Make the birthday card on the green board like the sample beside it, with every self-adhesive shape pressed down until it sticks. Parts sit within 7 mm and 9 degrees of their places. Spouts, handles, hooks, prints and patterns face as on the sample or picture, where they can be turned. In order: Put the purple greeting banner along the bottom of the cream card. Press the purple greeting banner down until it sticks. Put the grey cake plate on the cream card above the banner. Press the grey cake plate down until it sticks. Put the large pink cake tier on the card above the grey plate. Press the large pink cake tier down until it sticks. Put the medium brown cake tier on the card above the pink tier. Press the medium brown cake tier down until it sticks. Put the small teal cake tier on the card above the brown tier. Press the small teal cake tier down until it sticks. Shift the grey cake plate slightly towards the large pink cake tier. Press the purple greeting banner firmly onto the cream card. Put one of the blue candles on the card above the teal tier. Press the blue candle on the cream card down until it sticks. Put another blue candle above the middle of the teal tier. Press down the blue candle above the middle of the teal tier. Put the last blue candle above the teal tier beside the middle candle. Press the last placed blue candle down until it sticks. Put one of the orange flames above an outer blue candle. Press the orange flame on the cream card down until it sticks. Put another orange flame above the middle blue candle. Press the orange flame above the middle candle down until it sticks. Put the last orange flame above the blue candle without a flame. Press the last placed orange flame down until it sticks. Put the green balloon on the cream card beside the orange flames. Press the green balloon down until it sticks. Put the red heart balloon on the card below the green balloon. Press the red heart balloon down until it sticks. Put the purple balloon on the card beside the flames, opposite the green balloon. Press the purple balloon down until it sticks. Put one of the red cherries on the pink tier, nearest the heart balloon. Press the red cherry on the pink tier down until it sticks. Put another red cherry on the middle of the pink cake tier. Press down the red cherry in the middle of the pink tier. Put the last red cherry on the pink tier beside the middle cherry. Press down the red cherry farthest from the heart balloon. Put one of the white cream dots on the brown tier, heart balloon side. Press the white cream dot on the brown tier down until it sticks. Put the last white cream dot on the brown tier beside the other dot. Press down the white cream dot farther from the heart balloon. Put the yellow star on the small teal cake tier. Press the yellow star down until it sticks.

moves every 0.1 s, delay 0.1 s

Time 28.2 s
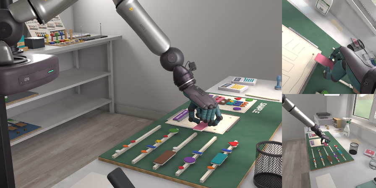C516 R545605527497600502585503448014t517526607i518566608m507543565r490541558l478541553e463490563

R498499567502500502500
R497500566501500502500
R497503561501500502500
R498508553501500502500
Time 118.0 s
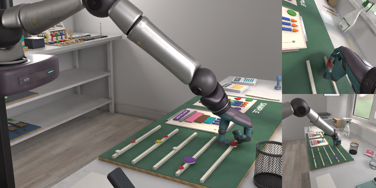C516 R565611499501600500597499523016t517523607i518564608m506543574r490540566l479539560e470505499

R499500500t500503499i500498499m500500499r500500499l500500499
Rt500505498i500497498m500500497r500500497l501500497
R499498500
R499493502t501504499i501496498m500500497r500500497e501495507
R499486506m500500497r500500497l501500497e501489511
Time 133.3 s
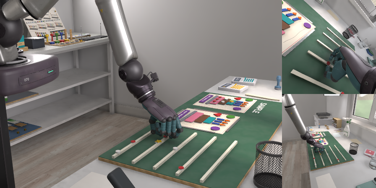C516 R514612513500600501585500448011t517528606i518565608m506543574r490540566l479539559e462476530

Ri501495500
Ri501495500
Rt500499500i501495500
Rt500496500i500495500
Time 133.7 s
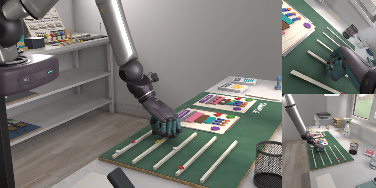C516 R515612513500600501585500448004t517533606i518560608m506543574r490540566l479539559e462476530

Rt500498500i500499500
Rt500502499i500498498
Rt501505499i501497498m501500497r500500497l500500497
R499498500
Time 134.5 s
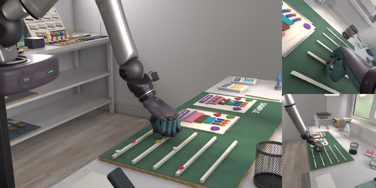C516 R515610513500600500585500448002t518533606i519557608m506543570r490540562l479539556e462475531

R526490544499500500500t499502499i500497499r500501498l500501498
R530495551m500501499l500500499
R529498550i501497498e481541618
R527497546500500499500r500500501l500500501e471560626
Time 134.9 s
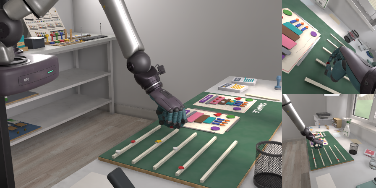C516 R521607524499600500585501448002t517534607i518557608m506543567r490541559l479541554e460476550

R525495541e465568614
R525493542e465568590
R528494547e468568568
R531497554e472566552
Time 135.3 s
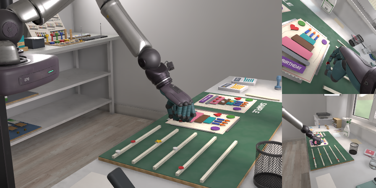C516 R530607538500600500585501448002t517533607i519557608m506544567r490541560l479541554e451494585

R535498560e476563539
R534500561500500499500e483556526
R532503556500500499500e490548515
R526507547e497541507
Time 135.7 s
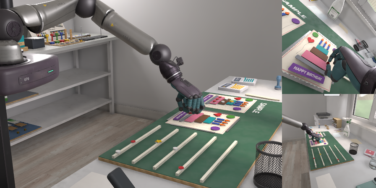C516 R540606555500600500585500448002t517533607i519557608m506544567r490541560l479541555e443514599

R519512533e501534502
R511514521
R505512510
R502508504
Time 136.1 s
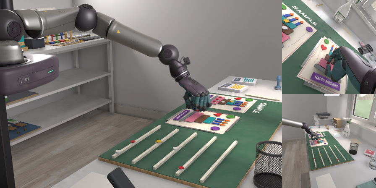C516 R548610568500600500585500448002t517533607i519557608m506544567r490541560l479541555e443527601

hold
hold
hold
hold
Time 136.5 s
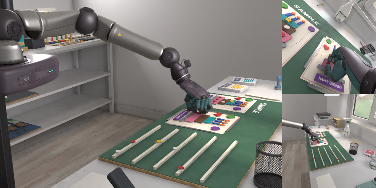C516 R548612569500600500585500448002t517533607i519557608m506544567r490541560l479541555e443527600

Rt500501499i500498499m500500501
R499498499501500501500t500501500i500499500m500500501
R499495499502500504500t500498500i500502500m500500499
R498492500505500507500t500496500i500504500m500500499
R490491505506500510500t500493500i499509500m500500501r500500501
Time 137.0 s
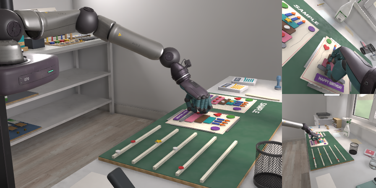C516 R548612569499600501585501448002t517533607i519557608m507544567r490541560l479541555e443527600

R482492510507500511500t500493500i499510500m500499504r500500502l500500502
R482498510505500509500i499507500m500500505r500499503
R488503506m500500505r500499503
R494510502r500499503l500500502
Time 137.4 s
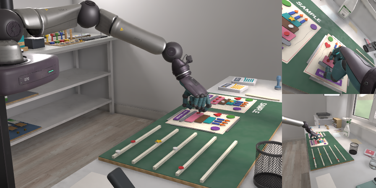C516 R544610571489599507584513448015t517526607i518568608m507543570r490541562l478541556e445520598

R498513500m500500502
R498511500m500500501r500500502
Ri499502501l501498502
R497508501501500501500i499503503
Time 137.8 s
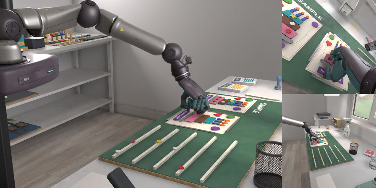C516 R544611572488599508584514448015t517525607i518566605m506544573r491540565l478541558e446521598

hold
Ri499504505
Ri498505505
R496506500t500503500i499501505
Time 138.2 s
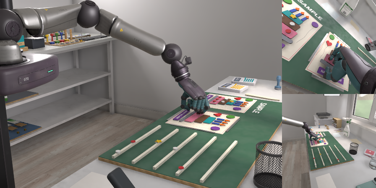C516 R544612572488599508584514448015t517525607i518566605m507544574r491540566l479539560e446521598

R496498500t500503499i500501502
R495490498t500506498i500498501m500500498r500500498l500501498e498494501
R486485487500500501500t501508497i501495499m500500497r500500497l500500497e493486504
R477482473499500499500i501494499m500500497l501500497
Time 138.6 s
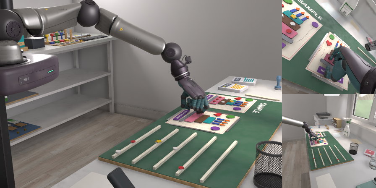C516 R543610571487599508584515448008t518531605i518564606m507544572r491540564l479539558e445519598

R466485458499500498500t500505499i500495499m500500497r500500497l501500497
R459491449498500497500t499495502i499503502m500500503r499500502l500500502
R455496444m500499503l500500502e497459492
R453498443498500497500r500500502e502455484
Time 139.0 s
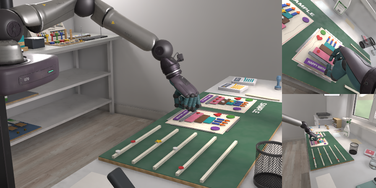C516 R534606560490599507585513448006t518532605i518562607m507543572r490539564l479539557e443511599

R453499442498500497500m500500502r500501501l500500502e509450473
R453499442498500497500r500501501e515445461
R455500445497500498500i500501500e513461468
R457500448e506488488
